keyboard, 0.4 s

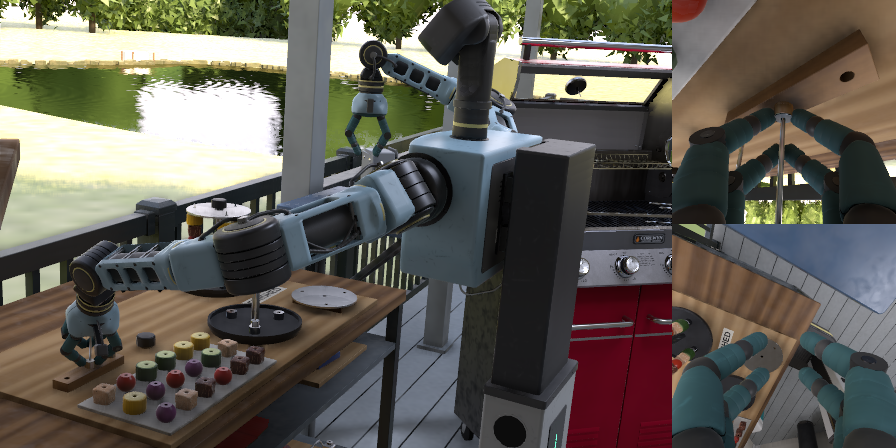R 91 300 1992, 0 100 0, 100 0 -2, 27, tips 19 -22 131, 19 22 131, -19 22 131, -19 -22 131. L -394 586 1371, -23 84 50, -91 0 -42, 11, tips 18 13 130, 19 -15 131, -19 -6 130, -19 5 130. Base. Camera 639, 1 24 97, 100 -6 0

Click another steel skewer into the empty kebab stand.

L> d1 r7 x11 index 0 1 -1 middle 0 1 -1 ring 0 -1 -1
